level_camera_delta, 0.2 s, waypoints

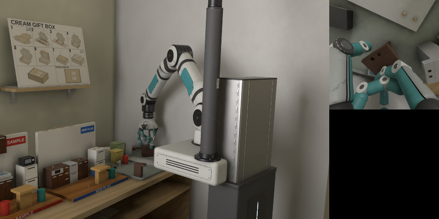R -80 460 1855, 1 100 0, -42 0 91, 65, tips 0 -49 147, -14 4 121, 21 29 146, -21 29 147, 20 7 92. Base. Camera 534, 0 14 99, 100 -3 0

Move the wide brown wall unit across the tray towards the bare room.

R501502500500500500499t500500500i498501498m500500500r500500500l500500501 B500500500
